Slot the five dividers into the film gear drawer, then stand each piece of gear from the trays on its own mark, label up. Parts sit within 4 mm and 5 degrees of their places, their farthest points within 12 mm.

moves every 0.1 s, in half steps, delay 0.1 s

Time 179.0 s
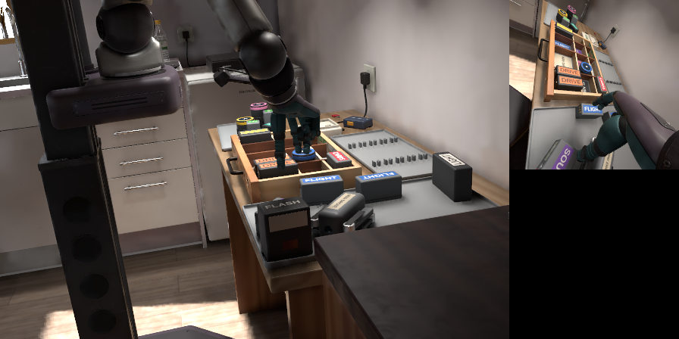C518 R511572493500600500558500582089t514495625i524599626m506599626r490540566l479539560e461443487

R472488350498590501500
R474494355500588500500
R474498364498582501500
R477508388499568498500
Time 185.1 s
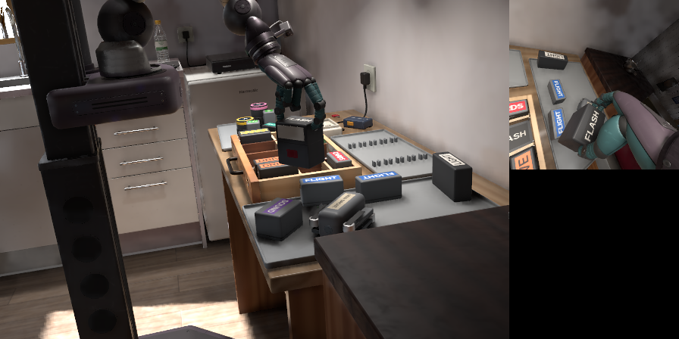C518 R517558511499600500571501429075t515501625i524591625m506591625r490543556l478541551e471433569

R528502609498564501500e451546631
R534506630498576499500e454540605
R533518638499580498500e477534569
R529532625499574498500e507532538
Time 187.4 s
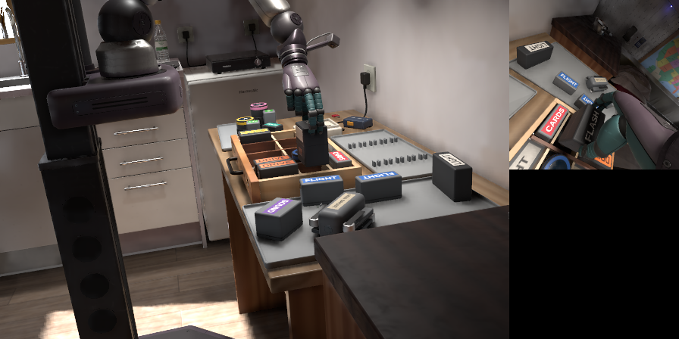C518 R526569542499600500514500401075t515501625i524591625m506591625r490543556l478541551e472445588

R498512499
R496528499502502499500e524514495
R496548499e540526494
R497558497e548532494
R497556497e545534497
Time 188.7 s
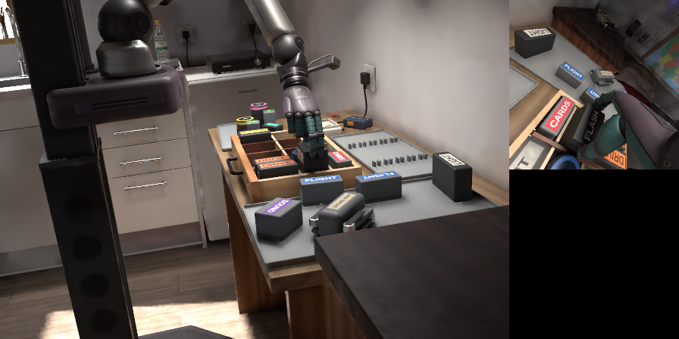C518 R525582542499600500513500401082t515498625i524595626m506595626r490543556l478541551e482452587

Rt500499500r500497505l501497504
R499496496r500499506l501499505
R499484496e497484484
R498470494r500500504l500500503e494468466
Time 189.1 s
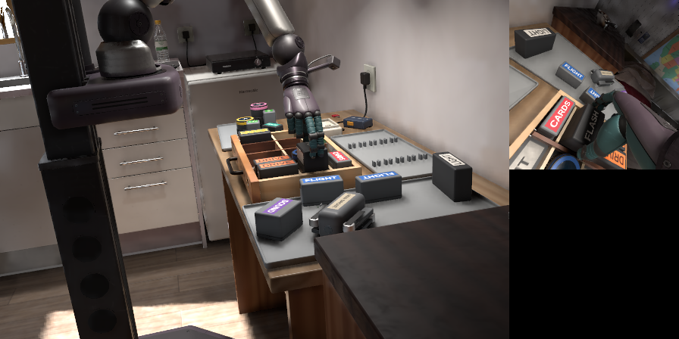C518 R525581542499600500513500401085t515497625i524597626m506597625r490540563l479539557e482451587

R499452475500502500500e494450439
R501444448500506500500t500504500i500495500m500494500r500500503l500500502e497446426
R504456409500510500500t500510500i500489500m500488500e512462428
R506482379499512498500i500489500m500488500e530488439
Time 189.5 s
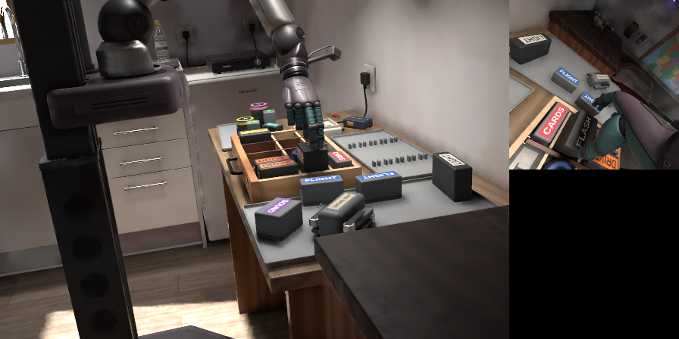C518 R525574536499600500511500401076t515501625i524592626m506591626r490540566l478539559e482444577

R505514369499512498500t500508499i500489500m500488500e553520453
R505538375499512498500t500508500i500491500m500495500e565542466
R503550405t500508500i500496500m500495500
R500554435500506500500t500503500i500497500
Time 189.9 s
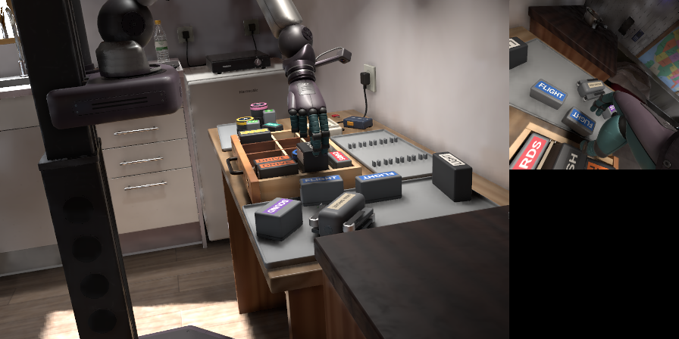C518 R527578517500600500505500400054t515511625i524580626m506581626r490540566l478539559e490448571

R500546465t500502500
R499538484
Rt500506499i500496499m500496499r500500498l500500499
R497512497t500502500i500498500m500498500r500500499l501500500
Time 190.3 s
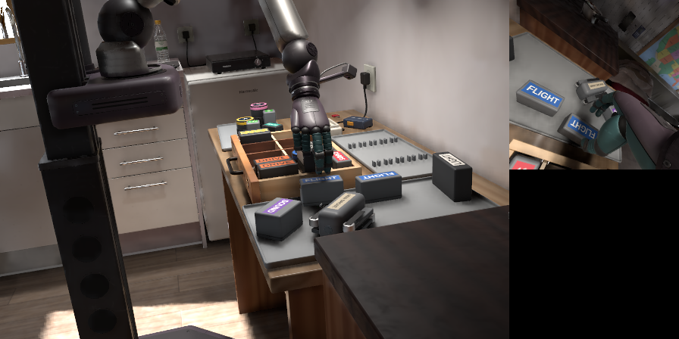C518 R527584513500600500504500400049t515514625i524579625m506578625r490540566l478539559e496454571

Rt500508499i500496499m500496499r500500498l501500499
Rt500499500i500502500m500502500r500500501l500500501
Rt500498500i500502500l500500501
hold
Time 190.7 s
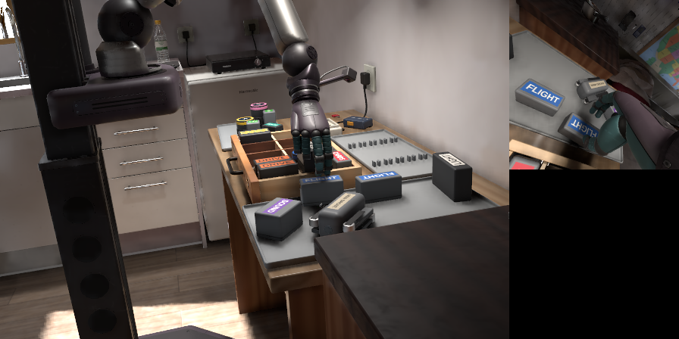C518 R527585513500600500504500400046t515517624i524578625m506578625r490540566l479539559e496455571

hold
hold
R499514502
R499528504
R499540504
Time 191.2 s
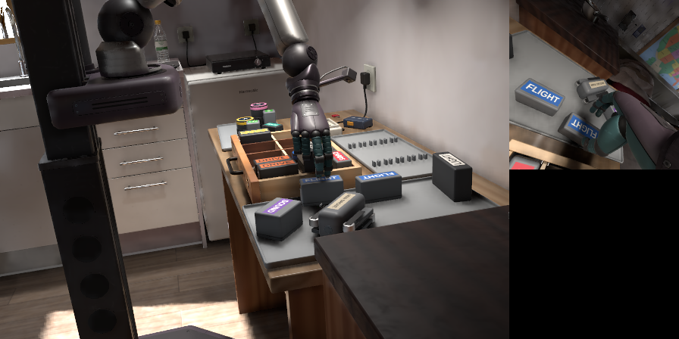C518 R526586513500600500504500400048t515515624i524579625m506578625r490540566l479539560e497456571

R499542504t500506500i500495500m500495500e523538508
R498534501e518530503
R498522499i500495500e513520500
Rt500504500i500495500m500496500e506512500
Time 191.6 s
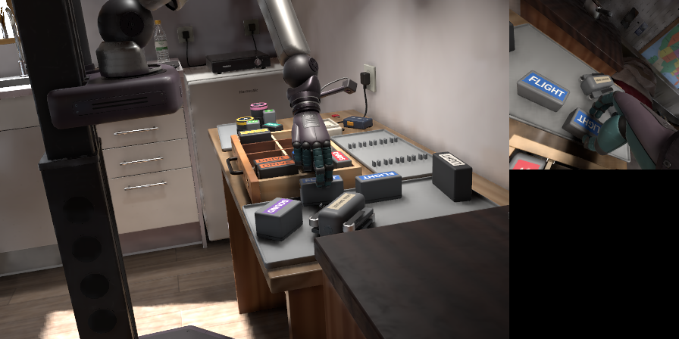C518 R527592514500600500504500400039t515520624i524574625m506574625r490540566l479539560e500461573

Rt500499500i500495500m500496500
Ri499500500m500499500
Rt500506499i499498500m500499500r500500499l500500499
Rt501514497i499497499m500497499r500500497l500500497
Rt501518496i500493498m500494498l501500497
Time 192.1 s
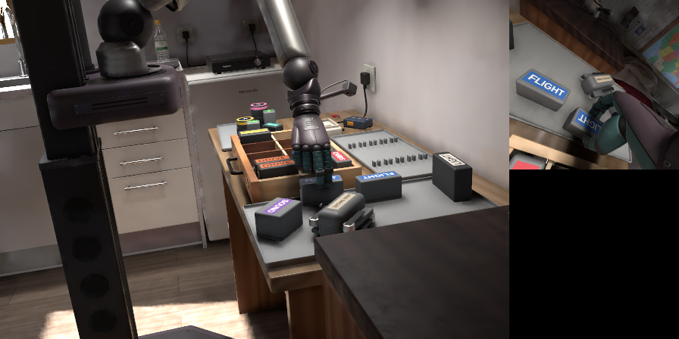C518 R527592514500600500504500400037t515520624i523572625m506572625r490540566l479539559e500461573

R499498498r500500497
R499486498i499491498m500492498r500500497l501501498
R498468501l500500498
R497438503r500500497l500500498
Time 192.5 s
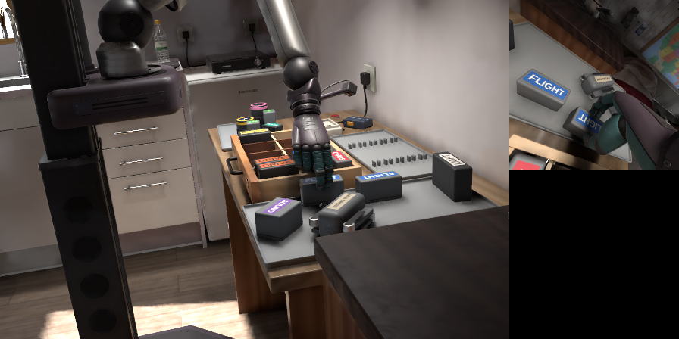C518 R527591514500600500504500400035t515522624i523572625m507572625r490540561l479540555e499460572

R493410506r500500497l500500498
R491382517500498500500
R485366534t502515497r500501497l500501498
R474368560e385390478
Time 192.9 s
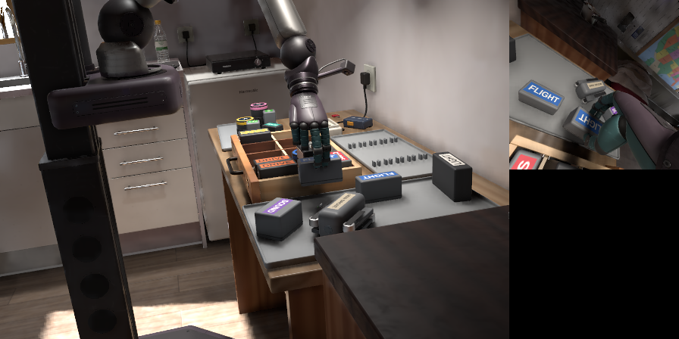C518 R526576516500600500504500400035t515522624i523572625m507572625r491540559l479540553e489445567

R463384586500496500500
R454420612500496500500t501516497r499501499l500501499
R447454630500494500500
R441484640501494502500
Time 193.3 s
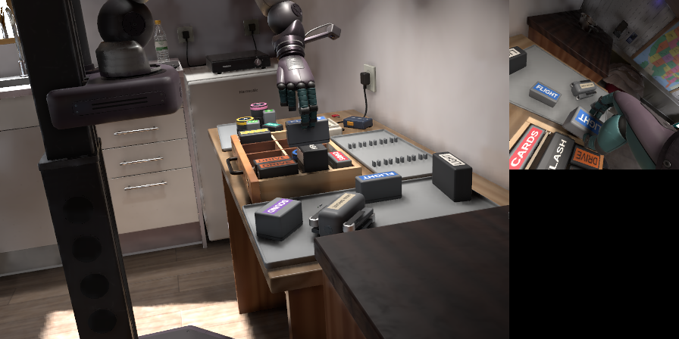C518 R520561531500600499506499400035t516521624i523572625m507572625r490542557l478541552e473433567

R439500647501494502500i500492499r500501499l500501499e451494546
R437510648501494502500
R437514648500494500500
R437516648500494500500
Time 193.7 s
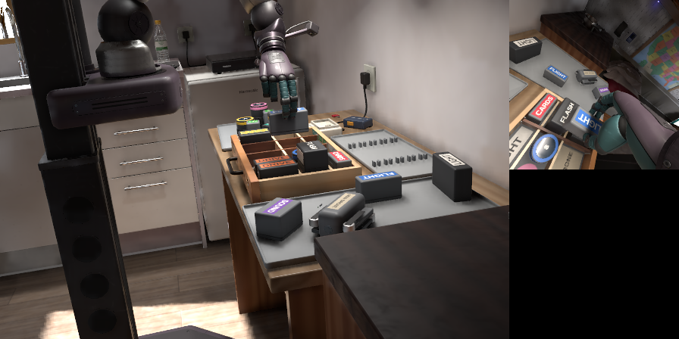C518 R511562554500600499509499400035t516521624i524572625m507572625r490542556l478542551e466432574

R439520645500494500500
R440528643
R441538638502494501500e510534549
R448550620e526544546
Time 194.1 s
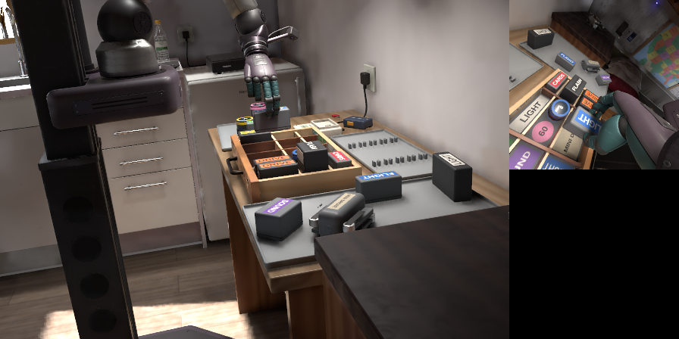C518 R502566577500600498512498401035t515522624i524572625m507572625r490542556l478542551e463436583

R458558596502496501500e532548545
R472556560e536548537
R483548534e536540523
R491530513e530526510
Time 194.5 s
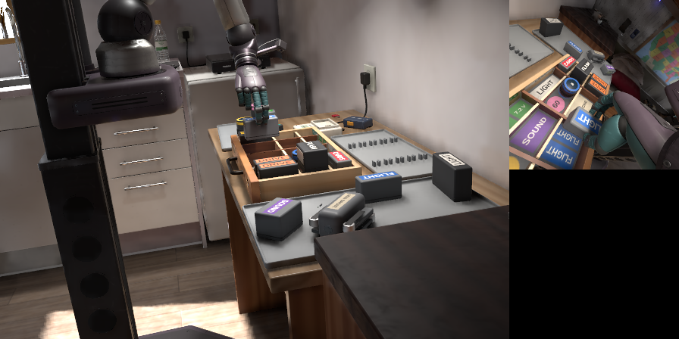C518 R497574589500600499514499401035t515521624i524572625m507572625r490542556l478542551e467441588

R497516503e520514503
Re508506500
hold
hold
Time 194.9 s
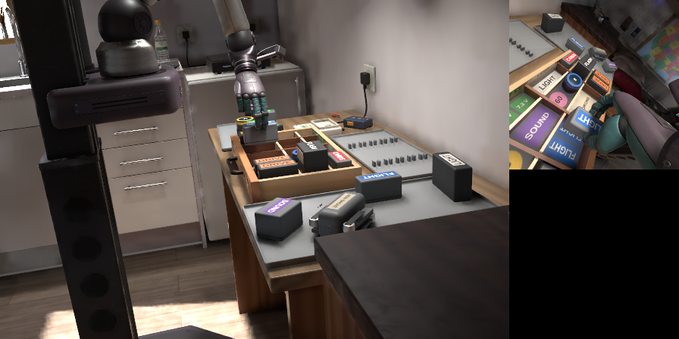C518 R497577590500600499514499401035t515521624i524572625m507572625r490542556l478542551e471445589

hold
R498506501
R497518503498500501500
R495534506
R497546503
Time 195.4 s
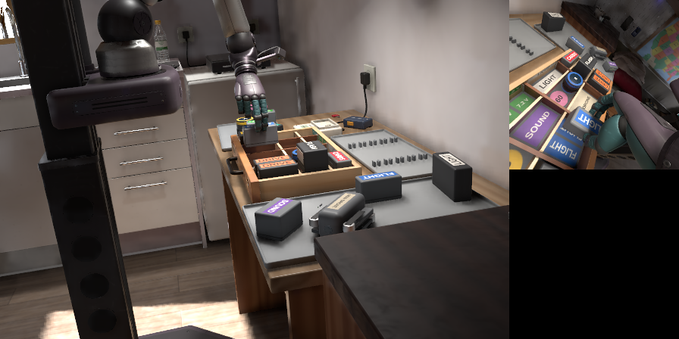C518 R496579590499600499514499401035t515521624i524572625m507572625r490542556l478542551e471445590

R498552499
R499552496
R498544494
R499534496t501512498i499494499m499494498r500501500
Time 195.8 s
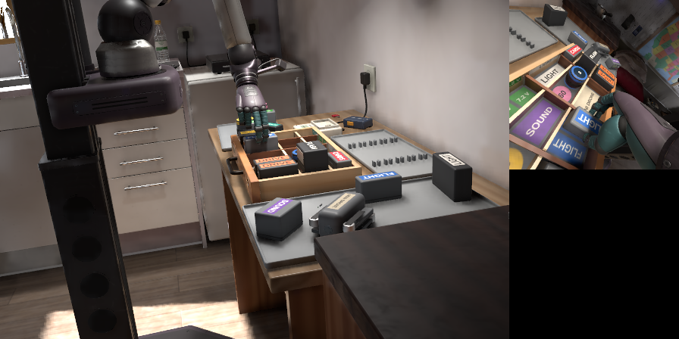C518 R496588591499600498514498401035t515521624i524572625m507572625r490542556l478542551e475453595

R499522496t500504500i500498500m500498500r500501500
R499514496t500499500i500501500m500501500r500499500
R499506496t500497500i500503500m500503500r500499500
Rt500496500i500505500m500505500
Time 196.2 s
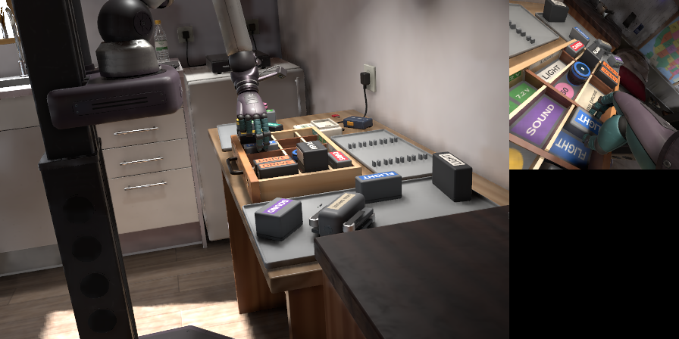C518 R496591590499600498514499401039t515519625i524573626m507573626r490542556l478542551e476456597

hold
Rr500499502l500499502
Rr500499503l500499503
Rr500499507l500499504
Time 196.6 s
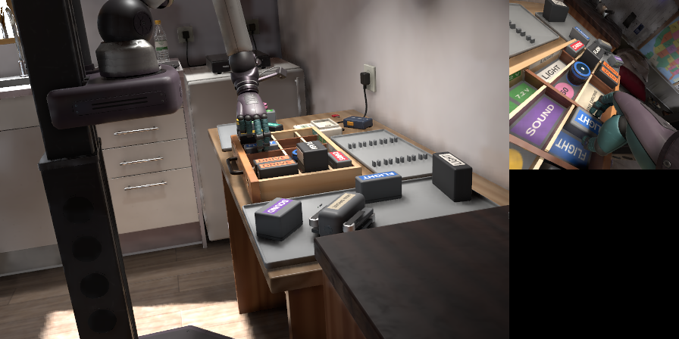C518 R496591590499600498514499401045t515516625i524577626m507577626r490541557l478542552e476456597

R499496498r500499506l501498505
R499482498l501498504
R499466496t500495500i500505500m500505500r500500502l500499502
R503440480500496500500r500500502l500500502e480450466
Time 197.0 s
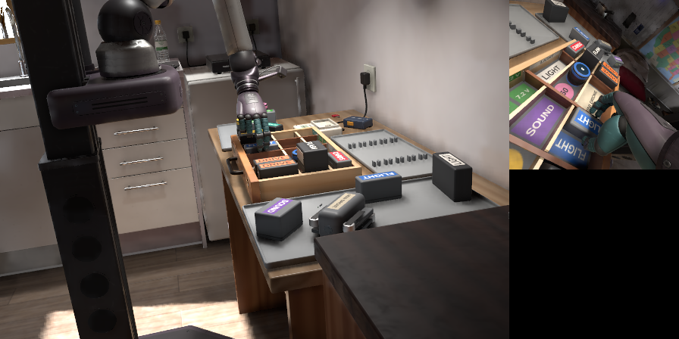C518 R496589590499600498514498401047t515515625i524578626m507578626r490540564l478539557e476454596

R511424459502490499500r500500502e473432450
R522424420502484499500e475426437
R534436388500476500500l501500501e481432430
R543454362500472500500e489446436
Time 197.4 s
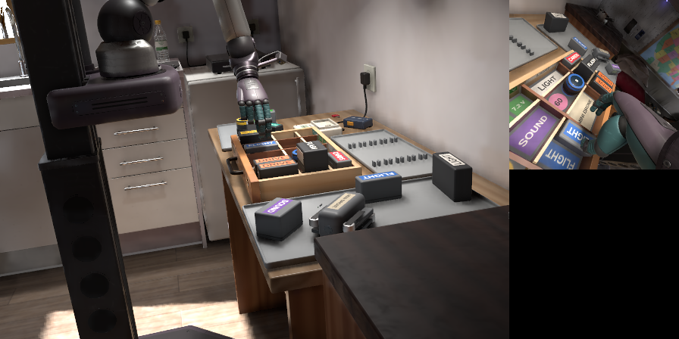C518 R499578581500600499521499402055t515511625i524582626m507582626r490540566l478540559e472444587

R546470351500470500500e496458443
R546480345500468500500e503472453
R545488343500468500500e508482462
R545492343500468500500
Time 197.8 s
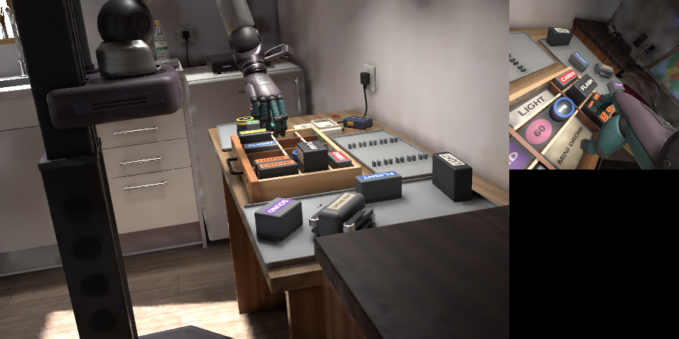C518 R507575558499600499537499407056t515511625i524582626m507582626r490540566l479539559e472438579

R544494345500468500500
R541496356499470498500e521518508
R536496366500474500500e532522501
R532496376500476500500e547512461
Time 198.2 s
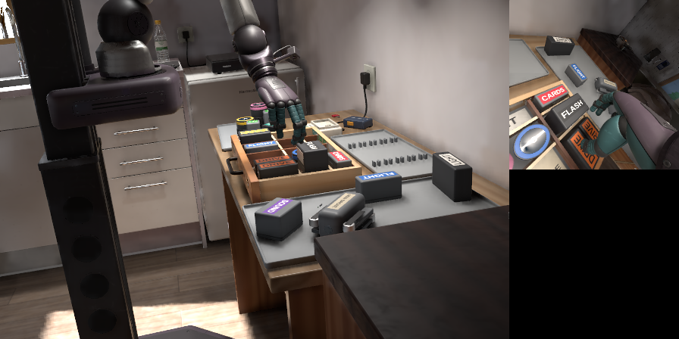C518 R514574536500600499552499414056t515511625i524582626m507582626r490540566l479539559e476439577

R531496374500476500500e562498400
R534498369500474500500e564488352
R540498361500470500500e555486319
R544498353499468498500e539490307
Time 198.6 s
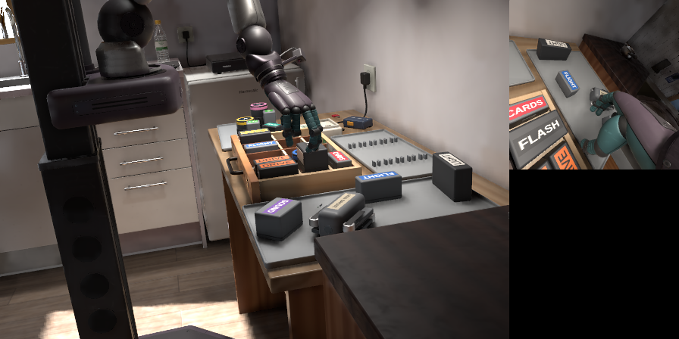C518 R519574517499600499562500422056t515511625i524582626m507582626r490540566l479539559e485439559

R547502348499466498500
R548506346501466498500
R545514349501468498500
R539522357499470498500
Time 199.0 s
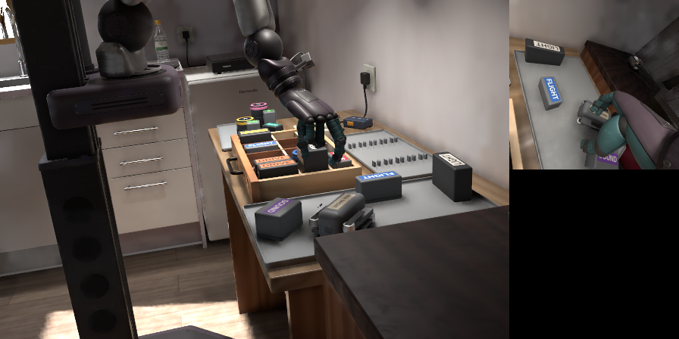C518 R527575494500600500575500434056t515511625i524582626m507582626r490540566l479539559e488439530

R530532383499476498500
R522536412500484500500
R511536447500490500500
R506532471
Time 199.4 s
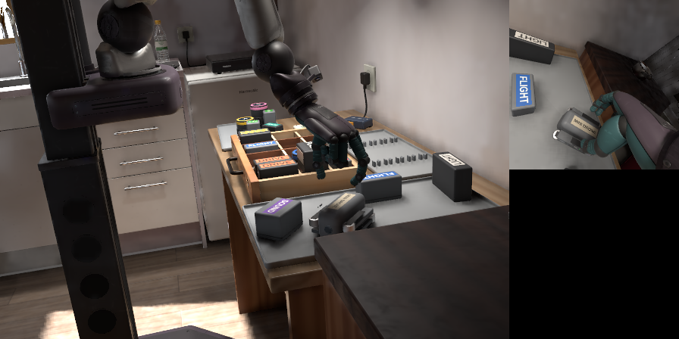C518 R532580478499600500581500442056t515511625i524582626m507582626r490540566l479539559e488445511

R501522489
hold
hold
hold
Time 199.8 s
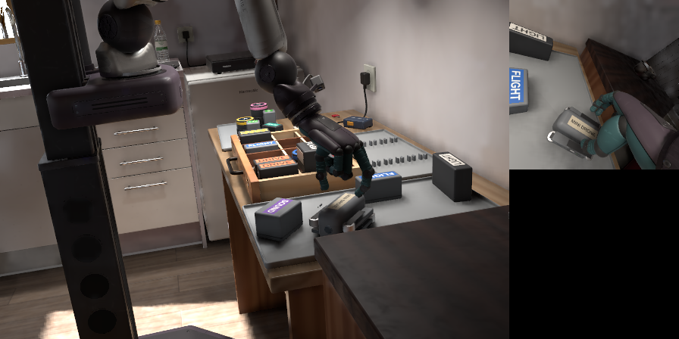C518 R532583477500600500582500443056t515511625i524582626m507582626r490540566l479539559e489447508

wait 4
R499498502
hold
hold
hold
R497516503
R495532504
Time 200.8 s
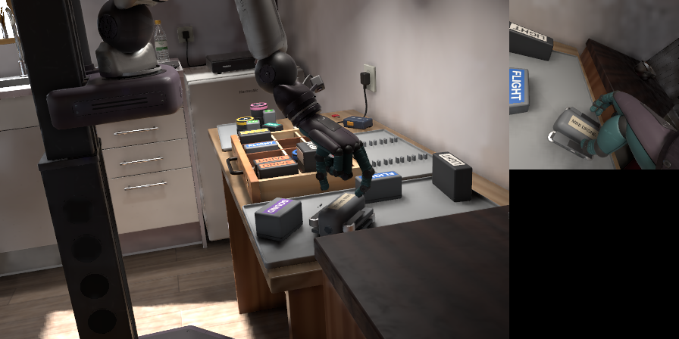C518 R532583477500600500582500443056t515511625i524582626m507582626r490540566l479539559e489448509

R495546504
R495548504t500505500i500495500m500495500
R496536501
R496524501i500495500m500495500
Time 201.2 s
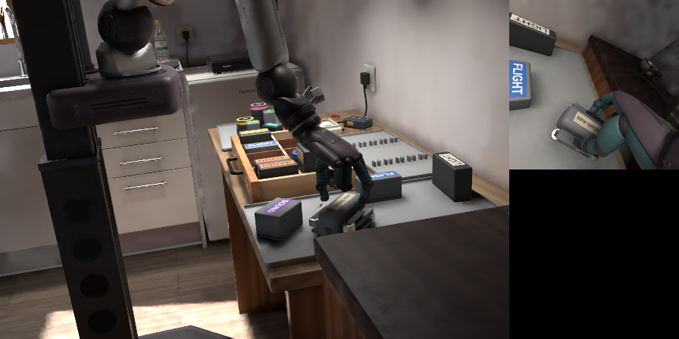C518 R532590478500600500582500443049t515514625i524578626m507579626r490540566l479539559e494453507

Rt500504500i500494500m500494500
Rt500504500i500494500m500494500
Rt500500499i500499500m500499500
Rt500507499i499497499m500498499
Rt501513498i499495499m500495498r500500497l500500497
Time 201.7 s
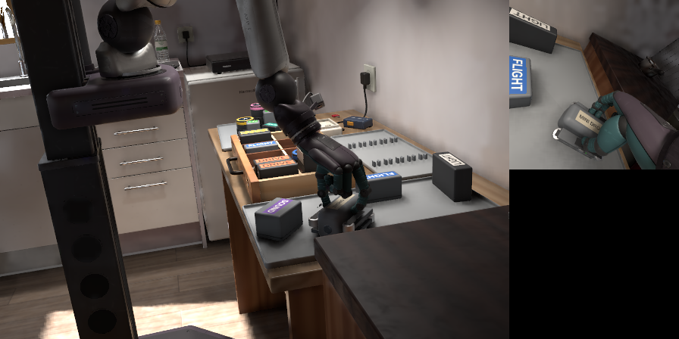C518 R532592478500600500582500443044t515515624i524575626m507575626r490540566l479539559e494454506

R498500501t501517497i499493498m499493497
R498496501m499493498r500500497
R498484501t501517497i499491498m500492498r500500497l501500498
R499464502i499491499r500500497l501501498
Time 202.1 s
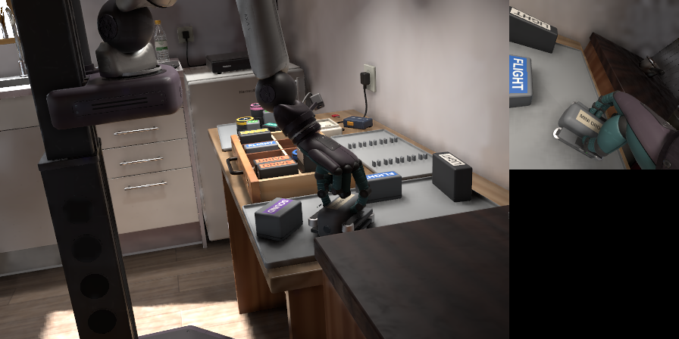C518 R531592478499600500582500443042t515517624i524575625m506575625r490540562l479540556e494454506

R495434512499496498500m500492498l501501498
R491404526499494498500r500500497l500500498
R480386554500486500500
R469382584500480500500r500501497l500500498
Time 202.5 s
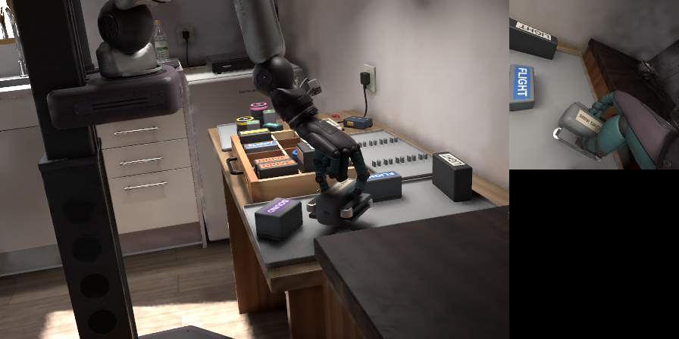C518 R531580481500600499584500445042t515517624i524574625m506575625r491540559l479540553e487444511

R459394614500472500500
R451414636500468500500
R446438649500464500500r499501499l500501499
R444456654501462502500
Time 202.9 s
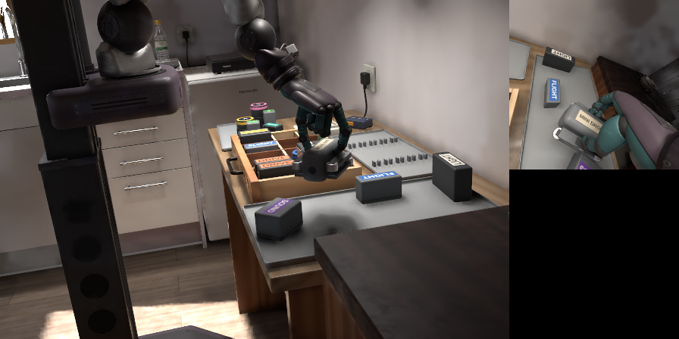C518 R525567496500600499590499456042t515517624i524574625m506575625r491541557l479540552e477433519

R442470657501462502500
R441476659500462500500r500502499l500501499
R441480659500462500500
R441484661500462500500
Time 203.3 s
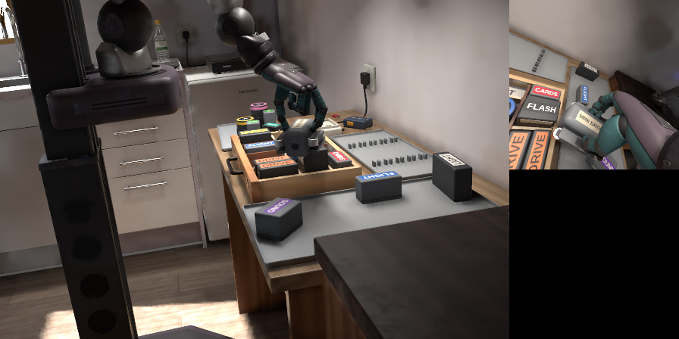C518 R516562524500600499597500478042t515517624i524574625m506575625r490543556l478542551e467426533

R441490659502462501500
R441498659502462501500
R442512655502462501500
R444530650500462500500
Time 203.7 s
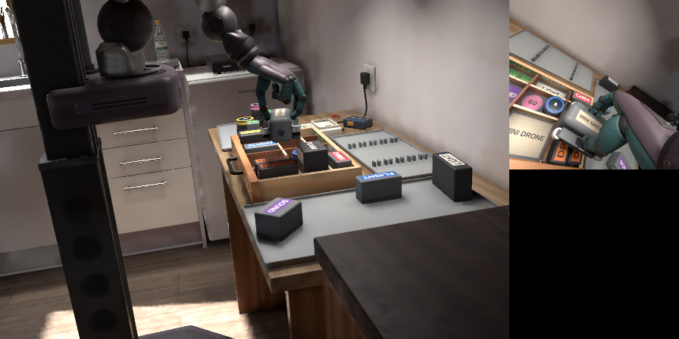C518 R508562545500600499600500495042t515517624i524574625m506575625r490543556l478542551e463424541

R451552625500468500500
R462568597500476500500e608568570
R474570560e612574554
R486558531502492499500e592568535
